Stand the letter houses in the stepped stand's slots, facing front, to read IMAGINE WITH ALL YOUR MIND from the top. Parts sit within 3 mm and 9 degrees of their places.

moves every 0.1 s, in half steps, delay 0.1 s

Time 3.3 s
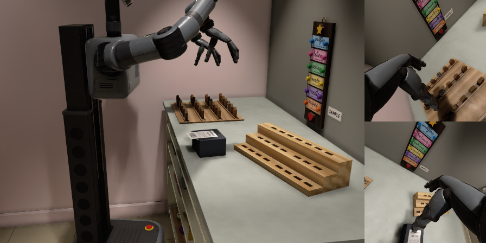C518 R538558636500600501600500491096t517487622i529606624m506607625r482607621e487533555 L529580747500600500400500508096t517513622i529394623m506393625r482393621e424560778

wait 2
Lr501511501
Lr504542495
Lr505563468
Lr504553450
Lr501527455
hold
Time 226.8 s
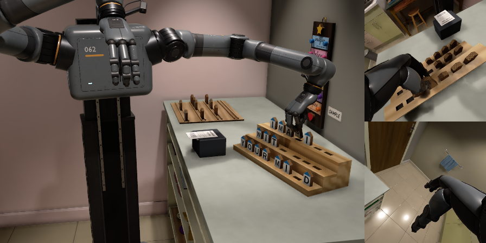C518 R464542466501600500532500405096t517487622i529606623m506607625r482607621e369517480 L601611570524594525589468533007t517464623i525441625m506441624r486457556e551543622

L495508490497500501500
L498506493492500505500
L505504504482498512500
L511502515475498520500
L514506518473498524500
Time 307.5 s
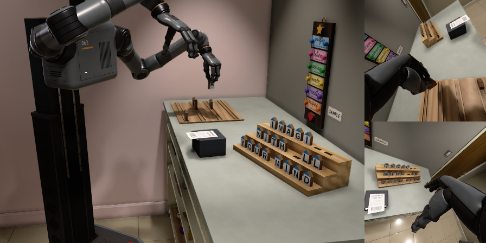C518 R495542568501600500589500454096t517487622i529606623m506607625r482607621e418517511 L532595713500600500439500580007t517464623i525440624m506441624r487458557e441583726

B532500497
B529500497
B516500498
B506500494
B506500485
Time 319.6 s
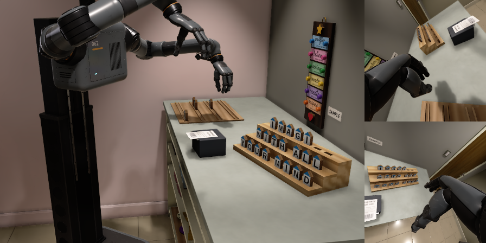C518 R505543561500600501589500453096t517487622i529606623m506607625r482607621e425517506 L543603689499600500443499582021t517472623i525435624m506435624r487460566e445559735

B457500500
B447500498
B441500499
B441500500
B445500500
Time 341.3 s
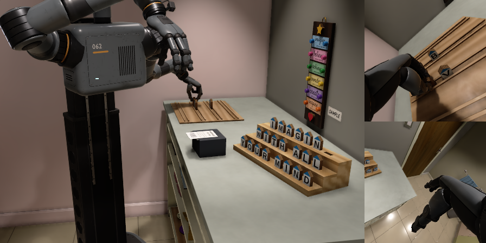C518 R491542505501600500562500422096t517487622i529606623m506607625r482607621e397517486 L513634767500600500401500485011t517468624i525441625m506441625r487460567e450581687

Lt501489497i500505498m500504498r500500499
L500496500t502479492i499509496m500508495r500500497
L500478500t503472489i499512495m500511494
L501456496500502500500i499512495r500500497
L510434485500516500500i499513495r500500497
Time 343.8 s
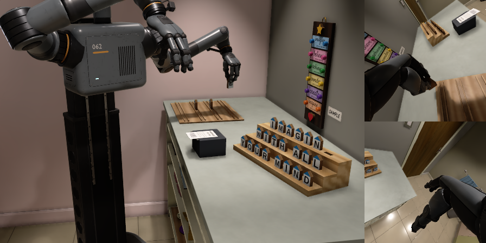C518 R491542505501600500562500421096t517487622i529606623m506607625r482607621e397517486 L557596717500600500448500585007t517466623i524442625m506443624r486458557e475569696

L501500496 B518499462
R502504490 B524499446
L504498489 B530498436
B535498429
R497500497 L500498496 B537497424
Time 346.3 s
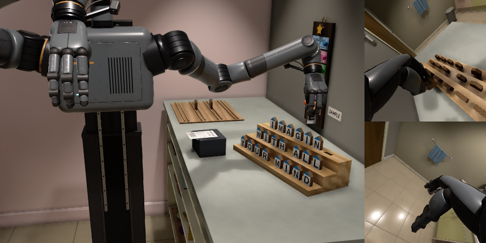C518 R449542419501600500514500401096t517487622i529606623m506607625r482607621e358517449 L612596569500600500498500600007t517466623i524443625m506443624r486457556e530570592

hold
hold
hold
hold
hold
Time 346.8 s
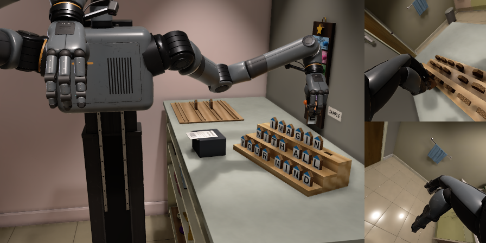C518 R448542418501600500514500401096t517487622i529606623m506607625r482607621e358517449 L612596568500600500498500600007t517466623i524443624m506443624r486457557e531570591

L501496486500512500500 B500500500
L504492474500526500500
L507490460500542500500
L508490447502554501500e550456481
L510492435504564500500e558446473
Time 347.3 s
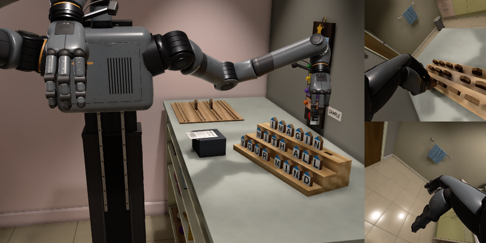C518 R448542418501600500513500401096t517487622i529606623m506607625r482607621e358517449 L614594559500600500527500596007t517466623i524443624m506443624r486457557e538564588

L511496429506570500500e559438463
L510504425509572499500e561434455
L511516429512570496500e555446448
L507526445511562494500e542464454
L503532458508554495500e530470462
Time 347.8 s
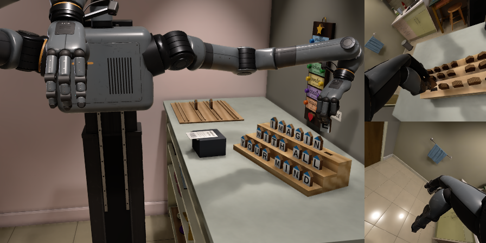C518 R448542418501600500513500401096t517487622i529606623m506607625r482607621e358517449 L616597541504600508579492561007t517466623i524443624m506443624r486457557e553550576

L501530475506540496500e518478475
L501522486503526497500
L500514494501514498500
L501504498499506497500
L500500500
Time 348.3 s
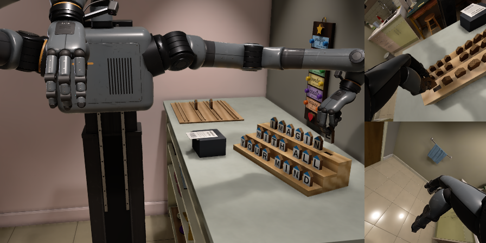C518 R448542418501600500514500401096t517487622i529606623m506607625r482607621e358517449 L617602538509599509590488541007t517466623i524443624m506443624r486457557e556547572

L499500502500500500500
hold
hold
hold
L500524500512506492500
L497548501522510483500
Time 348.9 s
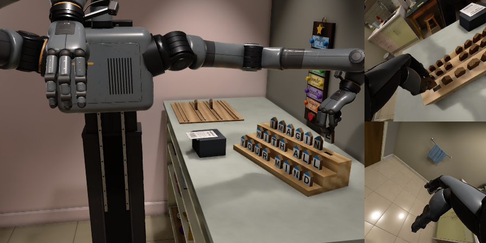C518 R448542418501600500514500401096t517487622i529606623m506607625r482607621e358517449 L617602538510599510590487541007t517466623i524443624m506443624r486457557e556548572

L493548497525510480500
L490534492521506480500
L490520487511502487500
L490512487
L495508490497500501500
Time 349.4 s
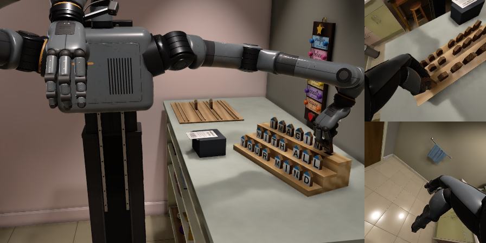C518 R448542418501600500514500401096t517487622i529606623m506607625r482607621e358517449 L616612537525593526589467531007t517466623i524443624m506443624r486457557e554548574

L500506494492500503500
L505504504482498512500
L509502514475498520500
L514506518473498524500e513512471
L515510517475498525500e517500462
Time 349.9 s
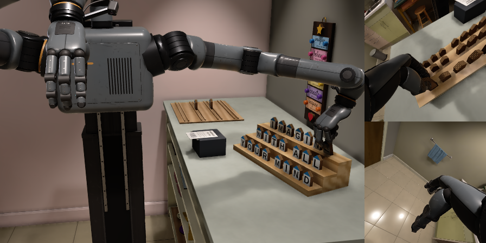C518 R448542418501600500514500401096t517487622i529606623m506607625r482607621e358517449 L617613537515598513591482536007t517466623i524443625m506443624r486457557e556551571

L509506510483500515500e512494475
Le503498493
L498498499500500500500
hold
Lt502481494i499511496m500508496
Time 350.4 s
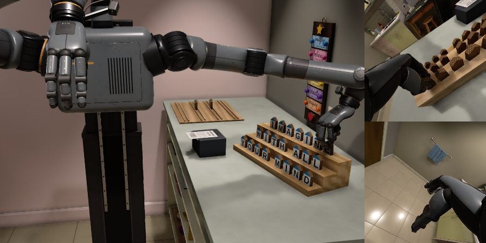C518 R448542418501600500513500401096t517487622i529606623m506607625r482607621e358517449 L618615538505600503592494538007t517466623i524443625m506443624r486457557e557551567

Lt501494499i500504499m500503499
L500500500t500501500i500499500m500499500
Li500499500m500499500
Lt500501500i500498500m500498500
Lt500502500i500498500m500498500
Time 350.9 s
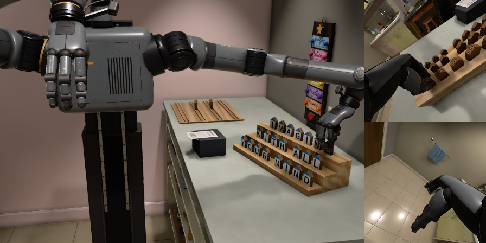C518 R448542418501600500514500401096t517487622i529606623m506607625r482607621e358517449 L618615538506600504592494538011t517468624i525441625m506441625r486457557e557551567

Lt500504500i500496500m500496500
hold
Lt500501500i500497500m500497500r500501503
Lm500498500r500501505
Lr500501505
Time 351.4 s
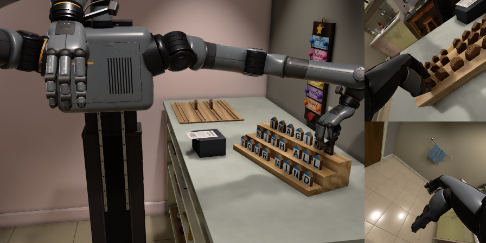C518 R448542418501600500514500401096t517487622i529606623m506607625r482607621e358517449 L618615538506600504592494538018t517472624i525437625m506437625r486457558e557551567

Lr500501505
Lr500501505
L500498500r500501504
L500494500r500501503
L499484502499500502500
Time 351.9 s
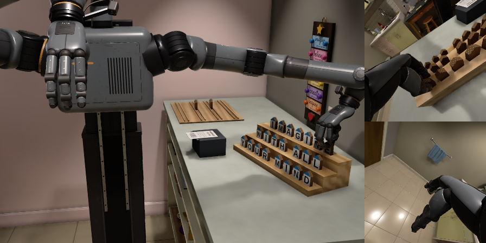C518 R448542418501600500514500401096t517487622i529606623m506607625r482607621e358517449 L618614538506600503592494538019t517471624i525436625m506436625r487459566e557551568

L499474502e504480501
L499462502496500505500e507468498
L497448501495500509500t500502500i500498500m500498500e509468493
L487434499497500507500t500507500i501492500m500492500
L475426497499500504500t500510500i501489500m500489500
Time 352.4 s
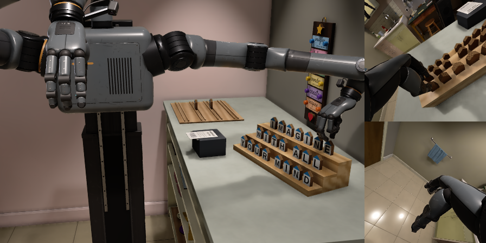C518 R448542418501600500514500401096t517487622i529606623m506607625r482607621e358517449 L617602538501600500593499538023t517473624i525434625m506434625r487460567e558544568

L465428497
L458432497
L465448497e480484535
L477464498
L491484496
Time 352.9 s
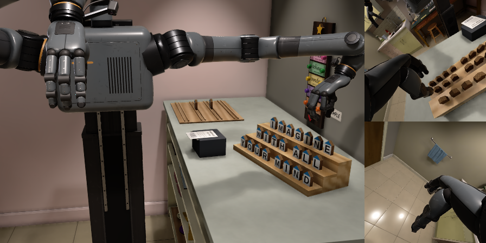C518 R448542418501600500514500401096t517487622i529606623m506607625r482607621e358517449 L608587538501600500593499538040t517481624i526425625m506425625r487460567e553539578

L499494497
hold
hold
hold
hold
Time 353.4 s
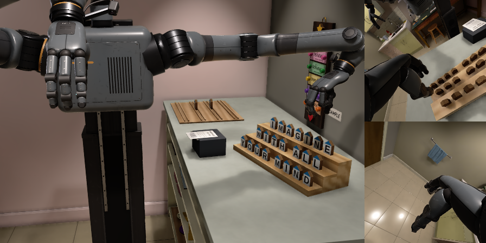C518 R448542418501600500514500401096t517487622i529606623m506607625r482607621e358517449 L608586537500600500593500538040t517481624i526425625m506425625r487460567e553539578

hold
hold
hold
hold
hold
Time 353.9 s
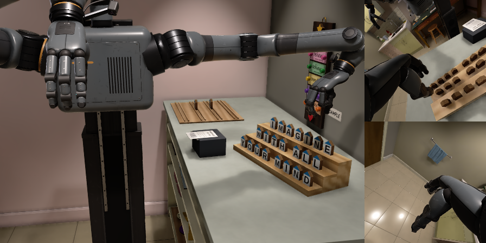C518 R448542418501600500514500401096t517487622i529606623m506607625r482607621e358517449 L608586537500600500593500538040t517481624i526425625m506425625r487460567e553539578

hold
hold
hold
hold
hold
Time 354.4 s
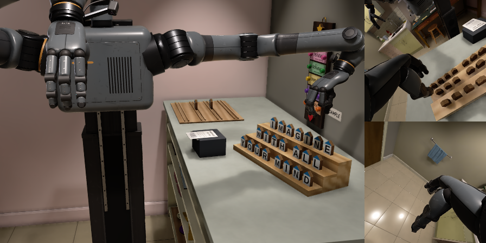C518 R448542418501600500514500401096t517487622i529606623m506607625r482607621e358517449 L608586537500600500593500538040t517481624i526425625m506425625r487460567e553539578

done
